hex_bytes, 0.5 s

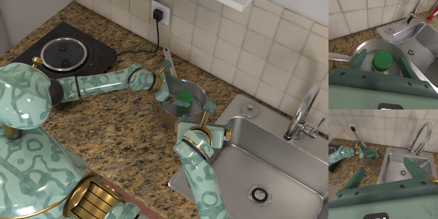R 162 984 709, 26 57 78, 97 -13 -22, 110. L 133 1277 1047, 82 56 14, 18 -1 -98, 90. Camera 1391, 4 80 60, 100 -5 0

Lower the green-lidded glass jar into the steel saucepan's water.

8008008008008008000009F480648D8008008002F1
